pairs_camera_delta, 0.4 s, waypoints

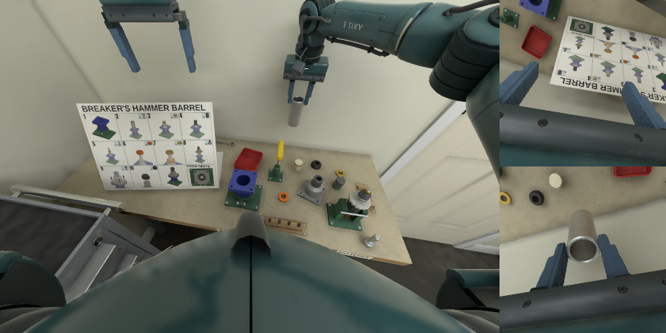R 156 -216 549, 4 57 82, -97 -17 16, 41. L -182 -213 358, 0 64 77, -100 0 0, 110. Base. Head 0 50. Camera 544, 0 -64 -77

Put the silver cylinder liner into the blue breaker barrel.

R: position x=-39 y=+16 z=-50 rotation rx=+0.1 ry=-2.1 rz=-2.6 grip=-10 | L: position x=+0 y=+0 z=+0 | head pan=-0.1 tilt=-0.1
